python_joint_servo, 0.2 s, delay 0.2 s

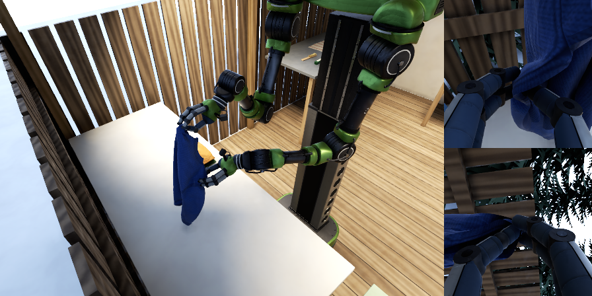R joints -17 20 124 -9 -94 8, 686 -80 601, 100 9 2, -2 -3 100, 0, tips 0 -5 145, 12 2 147, -12 6 147. L joints -20 6 98 46 -42 42, 677 -27 364, 97 -16 -20, -20 -96 -19, 0, tips 0 6 146, 12 -6 148, -12 -4 147. Torso joints 827. Base. Camera 1004 590 1134, -43 -62 -66, -79 61 -5
right.servo_j([-0.304, 0.357, 2.165, -0.152, -1.632, 0.142])
right.gripper.move(0.000)
right.move_thumb(0.000, -0.005, 0.145)
right.move_index(0.012, 0.002, 0.147)
right.move_middle(-0.012, 0.006, 0.147)
left.servo_j([-0.354, 0.102, 1.704, 0.803, -0.727, 0.734])
left.gripper.move(0.000)
left.move_thumb(0.000, 0.006, 0.146)
left.move_index(0.012, -0.006, 0.148)
left.move_middle(-0.012, -0.004, 0.147)
torso.move(0.827)
base.move(0.000, 0.000, 0.000)

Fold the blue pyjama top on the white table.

right.servo_j([-0.326, 0.367, 2.156, -0.181, -1.623, 0.139])
right.move_thumb(0.000, 0.019, 0.131)
right.move_index(0.012, -0.018, 0.136)
right.move_middle(-0.012, -0.015, 0.136)
left.servo_j([-0.423, 0.125, 1.643, 0.857, -0.610, 0.782])
left.move_thumb(0.000, -0.019, 0.131)
left.move_index(0.012, 0.017, 0.136)
left.move_middle(-0.012, 0.016, 0.136)
